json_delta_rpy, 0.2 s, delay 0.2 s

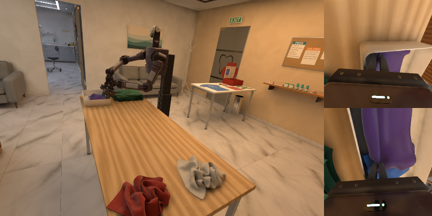R 591 -112 844, 36 7 -93, 92 16 36, 6. L 563 54 838, 37 7 -93, 91 16 38, 9. Base. Camera 580 1674 1423, -35 -86 -36, -94 33 11

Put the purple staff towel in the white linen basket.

{"right": {"position": {"x": 1.6, "y": 0.5, "z": 1.8}, "rotation": {"roll": -0.7, "pitch": 2.4, "yaw": 0.0}, "grip": 0.18}, "left": {"grip": 0.05}}
